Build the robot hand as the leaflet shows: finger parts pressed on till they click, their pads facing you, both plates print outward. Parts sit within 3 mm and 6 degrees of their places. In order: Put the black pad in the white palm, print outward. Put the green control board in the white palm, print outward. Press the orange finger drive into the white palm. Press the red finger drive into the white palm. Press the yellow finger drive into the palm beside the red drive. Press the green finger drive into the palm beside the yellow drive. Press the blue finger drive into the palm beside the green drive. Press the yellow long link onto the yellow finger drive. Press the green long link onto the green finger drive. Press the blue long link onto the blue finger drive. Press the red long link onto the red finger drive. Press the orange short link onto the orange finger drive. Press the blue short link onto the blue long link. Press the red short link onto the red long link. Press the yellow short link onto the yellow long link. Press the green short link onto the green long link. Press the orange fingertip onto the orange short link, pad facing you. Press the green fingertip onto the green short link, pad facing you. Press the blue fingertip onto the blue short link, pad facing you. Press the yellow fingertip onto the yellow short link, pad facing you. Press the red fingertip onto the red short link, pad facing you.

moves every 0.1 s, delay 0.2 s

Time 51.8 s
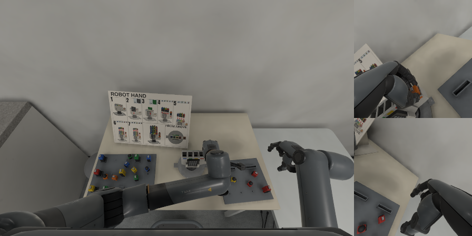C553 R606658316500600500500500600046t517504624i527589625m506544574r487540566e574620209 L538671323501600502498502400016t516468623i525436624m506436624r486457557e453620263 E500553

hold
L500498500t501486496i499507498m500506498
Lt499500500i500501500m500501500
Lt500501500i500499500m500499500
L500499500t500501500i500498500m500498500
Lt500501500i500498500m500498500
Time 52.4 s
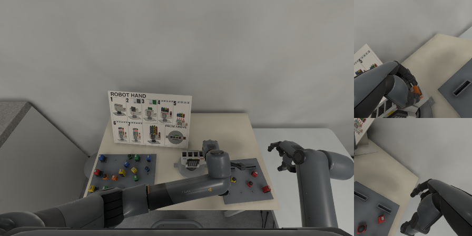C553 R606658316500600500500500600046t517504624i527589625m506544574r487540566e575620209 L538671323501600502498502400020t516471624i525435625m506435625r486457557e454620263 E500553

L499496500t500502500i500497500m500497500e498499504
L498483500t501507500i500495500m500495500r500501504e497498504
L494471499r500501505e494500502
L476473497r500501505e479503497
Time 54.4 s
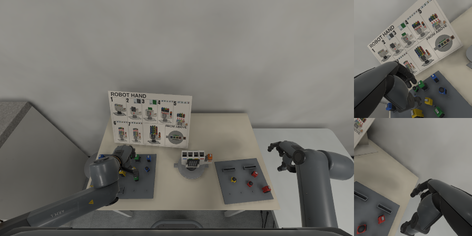C553 R606658316500600500500500600046t517504624i527589625m506544574r487540566e575620210 L442668314500600501504501400033t517478624i526429624m506429625r487460566e382589229 E500553

L439509495
L440509494499499501500
L443509495499499501500
L459515497
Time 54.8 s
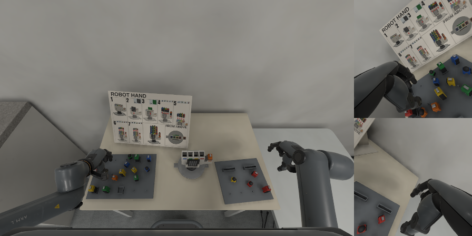C553 R606658316500600500500500600046t517504624i527589625m506544574r487540566e575620210 L413673311500600500505500400033t517478624i526429624m506429625r487460566e377575224 E500553

L476520498500499500500
L490514499
hold
L500500500
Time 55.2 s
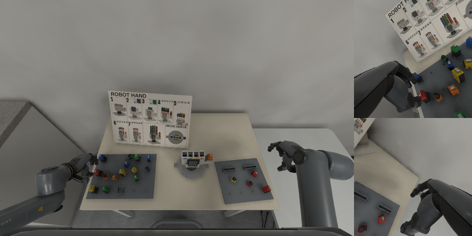C553 R607658316500600500500500600046t517504624i527589625m506544574r487540566e575620210 L403679310500600500506500400033t517478624i526429624m506429625r487460566e377576221 E500553

hold
L501501500
L503507500500502500500
L504513500500504500500
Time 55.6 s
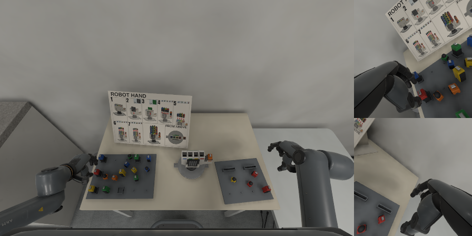C553 R606658316500600500500500600046t517504624i527589625m506544574r487540566e575620210 L403679310500600500506500400033t517478624i526429624m506429625r487460566e377576221 E500553

L503513500
L501511499
L501510499
L501510500t500497500i500502500m500503500e503508502
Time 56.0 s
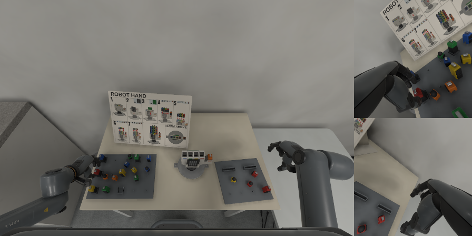C553 R606658316500600500500500600046t517504624i527589625m506544574r487540566e575620210 L404684310500600500503500400033t517478624i526429624m506429625r487460566e379581221 E500553

L500506500t500491500i499508500m500509500
Lt500489500i499511500m500511500
Lt500496499i500501499m500501499
L500500500t501493498i500502499m500502498r500500498
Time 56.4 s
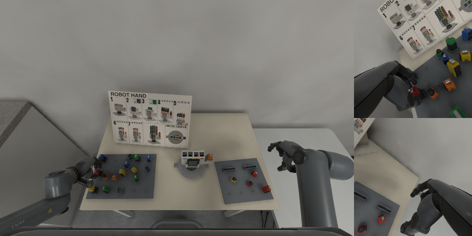C553 R606658316500600500500500600046t517504624i527589625m506544574r487540566e575620210 L404687310500600500503500400020t517471624i525435625m506436625r487460566e380583221 E500553

Lt501488496i500504498m500504497r500500497
L500497500m500506498
L500483500r500500497
L504469501i500506499r500500497
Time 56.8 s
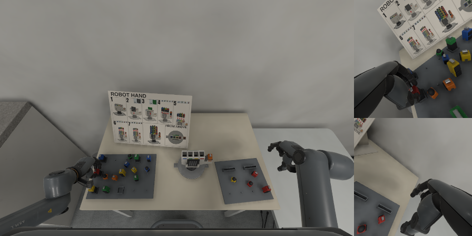C553 R607658316500600500500500600046t517504624i527589625m506544574r487540566e575620210 L405686310500600500503500400018t517469623i525435624m506435624r487460564e380582221 E500553

L523465503500501500500
L542468504r500500497
L554475505
L559481506501501501500e504517513
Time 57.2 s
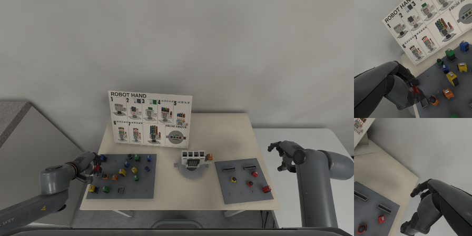C553 R607658316500600500500500600046t517504624i527589625m506544574r487540566e575620210 L414673311500600500502500400017t517469623i525435624m506436624r487460561e377574224 E500553

L561484506r500499498
L561484506500501500500
L562484506
L562484506500501499500r500499498e523539523
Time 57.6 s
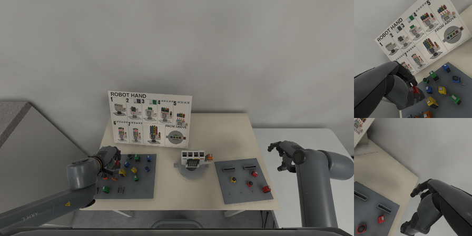C553 R607658316500600500500500600046t517504624i527589625m506544574r487540566e575620210 L440665314499600501501501400017t517469623i525435624m506436624r487459558e380585230 E500553

L561484506e527538526
L561484506500502500500e533538528
L561484506e539536530
L561484506e543532532
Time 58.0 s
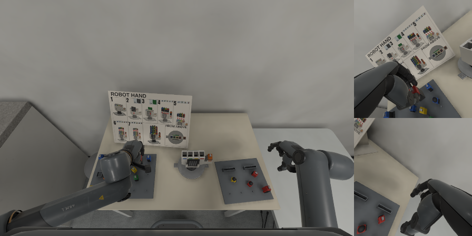C553 R606658316500600500500500600046t517504624i527589625m506544574r487540566e575620210 L470658317500600501500501400017t517469623i525435624m506436624r486458556e392603240 E500553

L561484506e547528532
L561485506500501500500e550523531
L562488506e553518530
L562491506501501500500e554512528
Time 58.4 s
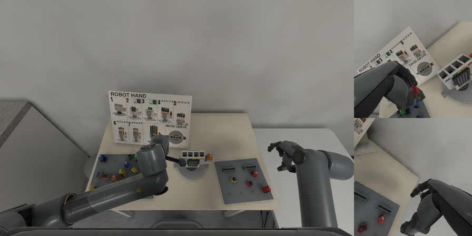C553 R606658316500600500500500600046t517504624i527589625m506544574r487540566e575620210 L493652319500600501499501400017t517469623i525435624m506436624r486458556e413615254 E500553

L561495505e554507525
L558499505501501499500e551502521
L546505504
L531509503
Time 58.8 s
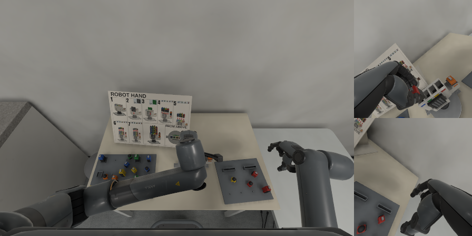C553 R606658316500600500500500600046t517504624i527589625m506544574r487540566e574620210 L520650322499600502498502400017t517469623i525435624m506436624r486458556e436619266 E500553

L515507502
hold
hold
hold
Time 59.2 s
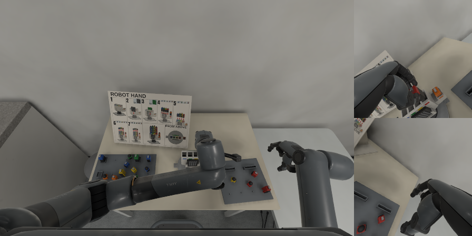C553 R606658316500600500500500600046t517504624i527589625m506544574r487540566e574620210 L529653323500600502498502400017t517469623i525435624m506436624r486458556e444618267 E500553

hold
hold
L500501499499504499500
L500502499499506498500
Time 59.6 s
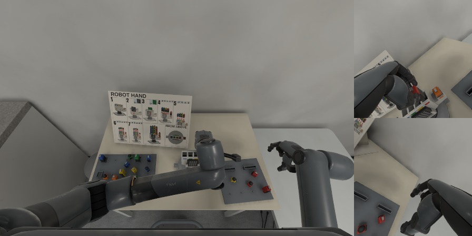C553 R606658316500600500500500600046t517504624i527589625m506544574r487540566e574620210 L528653323500600502497502400017t517469623i525435624m506436624r486458556e443619267 E500553

L500503500500504499500
L500504500500502500500
L500505500
L500505500
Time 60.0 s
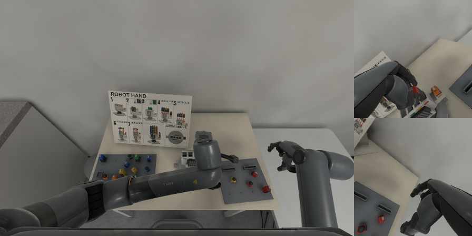C553 R607658316500600500500500600046t517504624i527589625m506544574r487540566e575620210 L529654323502600501492502400017t517469623i525435624m506436624r486458556e442618267 E500553

L500504499
L500504499
hold
hold
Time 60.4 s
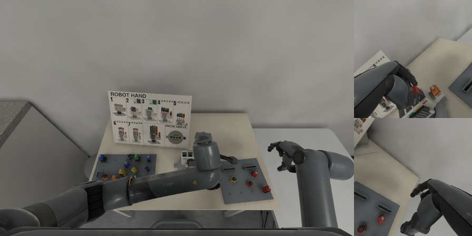C553 R606658316500600500500500600046t517504624i527589625m506544574r487540566e575620210 L529656323501600501492501400017t517469623i525435624m506436624r486458556e441619267 E500553

L500500500
hold
Lt500488496i499508497m500506498
L499505500t501479493i499512496m500510497r500500501
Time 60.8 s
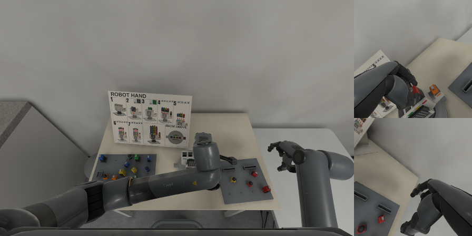C553 R606658316500600500500500600046t517504624i527589625m506544574r487540566e574620210 L529656323502600501492501400017t517469623i525435624m506436624r486458556e441619267 E500553

L499510500t502476491i499513495m500512495
L499513500t503475491i499513496r500499500
L500512500500501500500i499514496
L500510500
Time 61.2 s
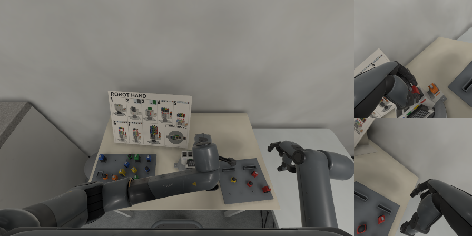C553 R606658316500600500500500600046t517504624i527589625m506544574r487540566e575620210 L528660323502600501492501400016t516468623i525436624m506436624r486458557e441619266 E500553

L499508500
L499507500
L499508500e498499502
L499511500
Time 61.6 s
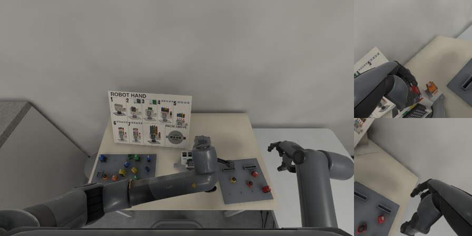C553 R607658316500600500500500600046t517504624i527589625m506544574r487540566e575620210 L529663323502600502491502400016t516468623i525436624m506436624r486457556e441619266 E500553

L499513500
L499513500t503475490i499512496m500512495
L499512500
L499508500
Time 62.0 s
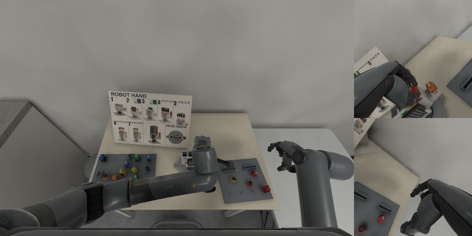C553 R607658316500600501500499600046t517504624i527589625m506544574r487540566e575620211 L529663324502600503491503400015t516468623i525436624m506436623r486457556e441619267 E500553

L498504500
L499500500
L499497500
L499497500
hold
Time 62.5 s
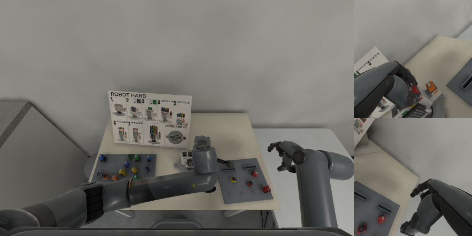C553 R606658316500600500500500600046t517504624i527589625m506544574r487540566e574620209 L528663323501600501491501400016t516468623i525436624m506436624r486457556e440619266 E500553

hold
L499498500t502487496i499506498m500506498
Lt500501500i500501500m500501500
L499499500i500499500m500499500
Lt500501500i500499500m500498500
Lt500501500i500498500
L499496499t500502500i500497500m500497500
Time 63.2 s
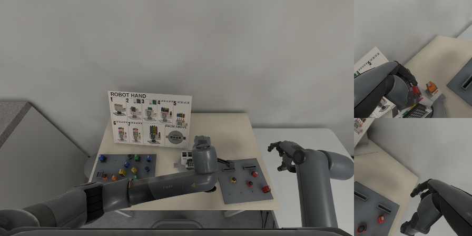C553 R606658316500600500500500600046t517504624i527589625m506544574r487540566e574620210 L528663323502600501491501400020t517471623i525434625m506434624r486457556e440619266 E500553

L494485499t500507500i501494500m500495500r500502504
L487476497r500503506
L468484492500499500500i500497500r500503507e471500492
L449497487499498500500r500501506e454499483
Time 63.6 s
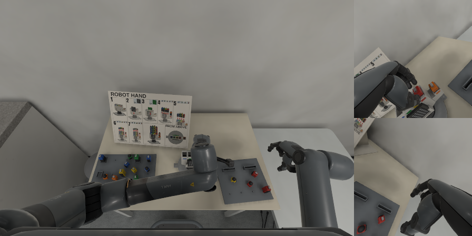C553 R606658316500600500500500600046t517504624i527589625m506544574r487540566e574620209 L524656322502600502491502400032t517477623i526428625m506429624r487459561e438619266 E500553

L440505485499498500500i500501500r500500504e446495475
L438508485e446490471
L439511485500498501500r500500501e447485469
L440512485r500500501e449479468
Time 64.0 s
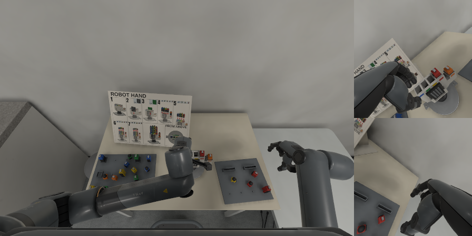C553 R607658316500600500500500600046t517504624i527589625m506544574r487540566e575620210 L502657316502600501493501400033t517478623i526429625m506429624r487460566e416617256 E500553

L441511486499498500500e451473468
L440511485499498500500e455467468
L439511485500498501500e458462469
L440511485500498501500e463458471
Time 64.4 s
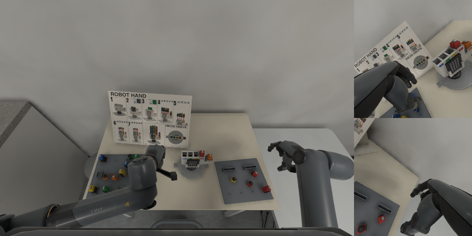C553 R606658316500600500500500600046t517504624i527589625m506544574r487540566e575620210 L476662309502600501496501400033t517478623i526429625m506429624r487460567e394605241 E500553

L440511485e468454474
L440511485499498500500e472451477
L440511485e479452480
L440511486500498501500e483453483
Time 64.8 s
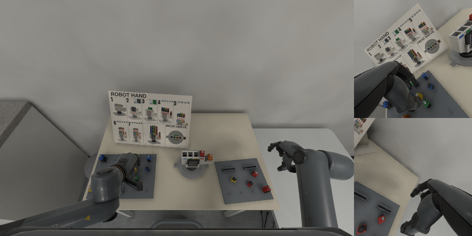C553 R606658316500600500500500600046t517504624i527589625m506544574r487540566e575620210 L446667302501600500498500400033t517478623i526429625m506429624r487460567e380585230 E500553

L440511485500498501500e488456488
L440511485500498500500
L440511485500498500500
L444512486500498500500
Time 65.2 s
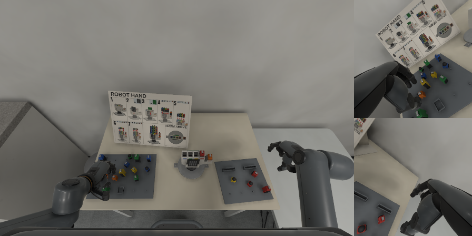C553 R607658316500600500500500600046t517504624i527589625m506544574r487540566e575620210 L420671295501600500500500400033t517478623i526429625m506429624r487460567e374566223 E500553

L459517489
L475521493500499501500
L489514497
hold
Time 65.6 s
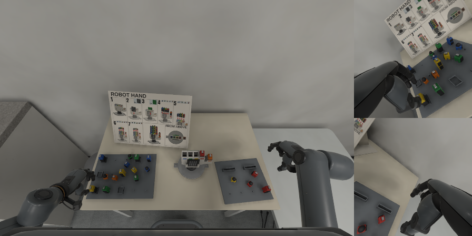C553 R607658316500600500500500600046t517504624i527589625m506544574r487540566e575620210 L405678292501600500502500400033t517478623i526429625m506429624r487460567e376564216 E500553

hold
L501500501
hold
L500502500
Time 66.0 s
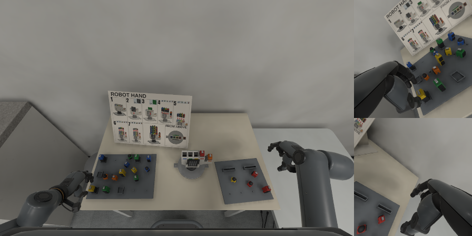C553 R606658316500600500500500600046t517504624i527589625m506544574r487540566e575620210 L404679291500600500502500400033t517478623i526429625m506429624r487460567e376565216 E500553

L500508501
L501514502499500500500
L502517501e503515501
L501517500t500499500i500503500m500502500e504516500
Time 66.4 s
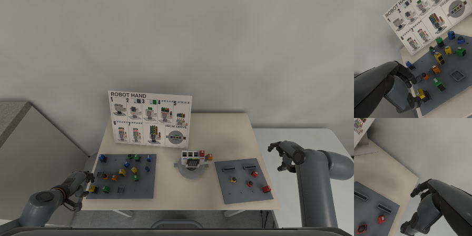C553 R606658316500600500500500600046t517504624i527589625m506544574r487540566e575620210 L405682292500600500502500400033t517478623i526429625m506429624r487460567e376569216 E500553

L500511500t500493500i499508500m500508500e503510499
Lt500489500i499511500m500511500e501503499
Lt500490500i500505500m500507500
Lt500503500i500503500m500502500
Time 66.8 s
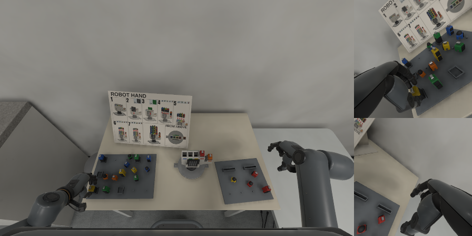C553 R607658316500600500500500600046t517504624i527589625m506544574r487540566e575620210 L405687292500600500502500400019t517472623i525436625m506436625r487460567e378573216 E500553

Lt501498499i500502499m500501499
Lt501492498i500505498m500504498r500500497
Lt501486497i500505498m500505498
L500497500t501488497r500500497
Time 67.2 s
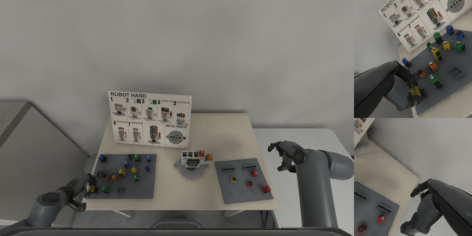C553 R606658316500600500500500600046t517504624i527589625m506544574r487540566e575620210 L405687292500600500502500400019t517473623i525437625m506437624r487460566e378573216 E500553

L500483500t501488497i499507499m500506498r500500497
L502468501r500500497
L514458504i499508498r500500497e490459515
L528456508r500500497e492462523
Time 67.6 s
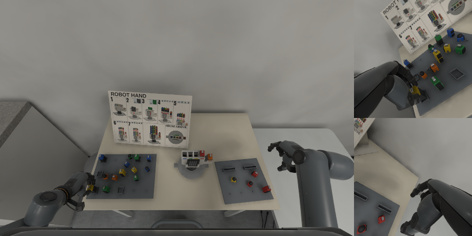C553 R607658316500600500500500600046t517504624i527589625m506544574r487540566e575620210 L406678292500600500502500400018t517471623i525437625m506437624r487460561e376566217 E500553

L543466512501501500500e496485521
L554478515r500499497
L560485516
L561488515500501500500
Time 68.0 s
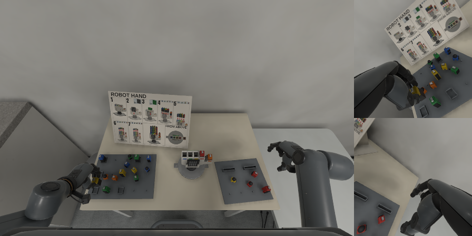C553 R606658316500600500500500600046t517504624i527589625m506544574r487540566e574620209 L425665298500600501502501400017t517471623i525438625m506437624r487459558e373560225 E500553

L561489515r500499499
L561488516500501500500e517554519
L561488516e523554525
L560488517500501500500e530553528
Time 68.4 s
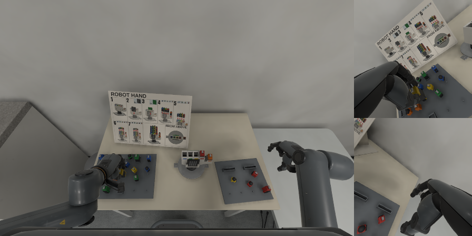C553 R607658316500600500500500600046t517504624i527589625m506544574r487540566e575620210 L452660305500600501501501400017t517471623i525438625m506437624r487458557e379582231 E500553

L560488516e536550530
L560488516501501500500e542545533
L560488516e546539535
L560488516e550532536
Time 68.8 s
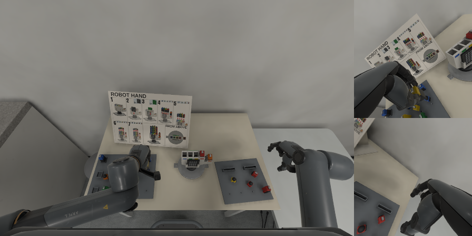C553 R607658316500600500500500600046t517504624i527589625m506544574r487540566e575620210 L478655312500600501500501400017t517471623i525438625m506437624r487458557e394604244 E500553

L560488516500501499500e552525536
L560489515e554518534
L559491515500501500500e555511531
L556494514501501500500e552506527
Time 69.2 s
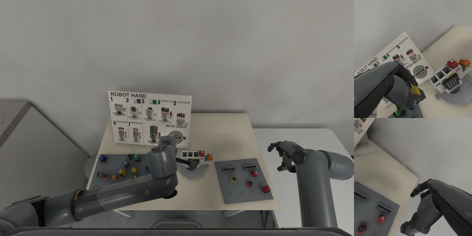C553 R606658316500600500500500600046t517504624i527589625m506544574r487540566e575620209 L501651318500600501499501400017t517471623i525438625m506437624r487458557e417616260 E500553

L545502511e540502518
L530509508e527501510
L514507504
L503503501
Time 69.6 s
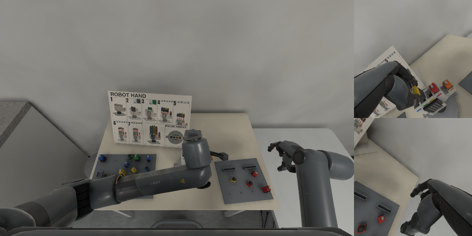C553 R606658316500600500500500600046t517504624i527589625m506544574r487540566e574620209 L521652323499600501498501400017t517471623i525438625m506437624r487458557e435617268 E500553

hold
hold
hold
hold
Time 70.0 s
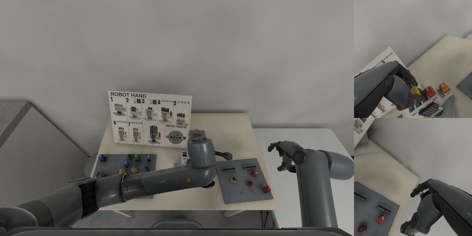C553 R607658316500600500500500600046t517504624i527589625m506544574r487540566e575620210 L522652324500600501498501400017t517471623i525438625m506437624r487458557e437617269 E500553

L500502500499500500500
L500504500
L500505500499500500500
L500504499
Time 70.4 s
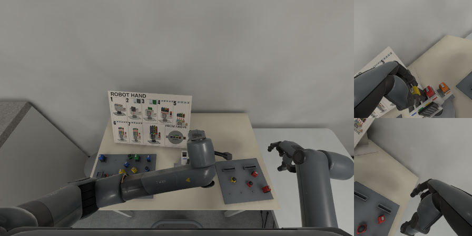C553 R606658316500600500500500600046t517504624i527589625m506544574r487540566e575620210 L522653324500600501498501400017t517471623i525438625m506437624r487458557e437617269 E500553

L500504500
L500505500
L500505500
L500504500
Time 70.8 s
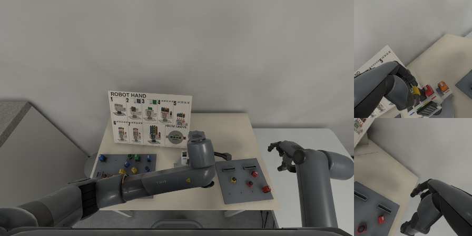C553 R606658316500600500500500600046t517504624i527589625m506544574r487540566e575620210 L522655323500600500498500400017t517471623i525438625m506437624r487458557e437618268 E500553

L500502500
hold
L500500500
hold
L500501500t502484495i499508497m500507497r500499500
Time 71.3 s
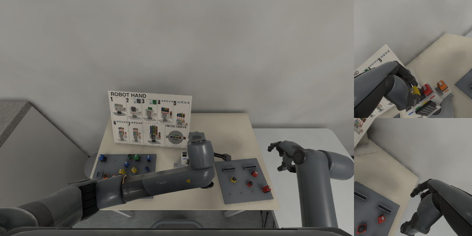C553 R606658316500600500500500600046t517504624i527589625m506544574r487540566e575620210 L522656323500600500498500400017t517471623i525438625m506437624r487458557e437618268 E500553

L500505500500500501500t503476491i499512495m500511495
L500510500t503473490i499514495m500513495
L500513500t503473490i499515495
L500513500m500514494
L500510500
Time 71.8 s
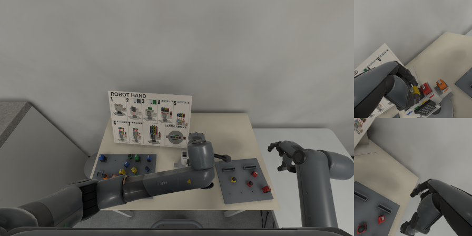C553 R606658316500600500500500600046t517504624i527589625m506544574r487540566e575620210 L522659323499600500498500400016t517470623i525438625m506438624r486457557e437618267 E500553

L500508500
L500507500
L500509500
L499511500
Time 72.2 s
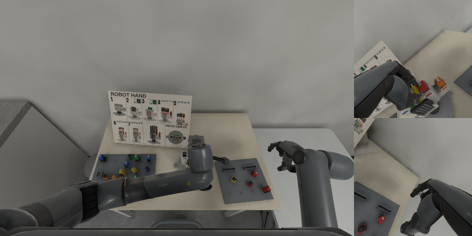C553 R607658316500600500500500600046t517504624i527589625m506544574r487540566e575620210 L522663324499600500498500400015t516470623i525440624m506438624r486457557e437618267 E500553

L499513500
hold
hold
L499508500e499499502
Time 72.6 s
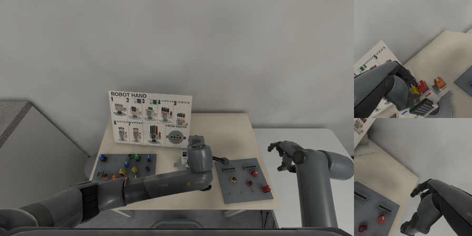C553 R607658316500600501500499600046t517504624i527589625m506544574r487540566e575620211 L523663324500600501498501400015t516471623i525440624m506439624r486457557e438618267 E500553

L499504500
L499501500
L499498500
L500497500
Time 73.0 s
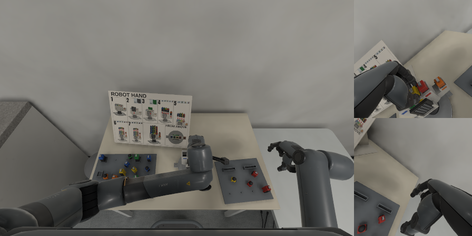C553 R607658316500600500500500600046t517504624i527589625m506544574r487540566e575620210 L522663324500600500498500400016t516471623i525439624m506439624r486457557e437618267 E500553

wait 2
L500498500t502486496i499507498m500506497
L500499500t500499500i500501500m500501500
Lt500501500i500499500m500499500
L500500500t500501500i500498500m500498500
L500500499t500501500i500498500m500498500
